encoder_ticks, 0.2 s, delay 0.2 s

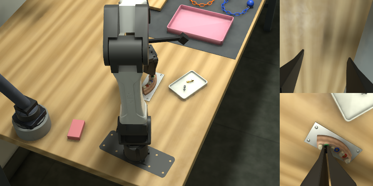R joints 28 -3 125 59 89 -112, 306 -214 44, -2 1 -100, -64 -76 1, 5. L joints 0 22 80 77 89 0, 393 295 111, 2 -2 -100, 1 100 -2, 75. Camera -511 -702 1029, 55 36 -75, 50 -86 -5
2363,2012,3472,2718,3061,772,5,2051,2301,2957,2921,3059,2043,75

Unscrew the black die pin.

2363,2006,3478,2717,3063,738,21,2051,2301,2957,2921,3059,2043,75
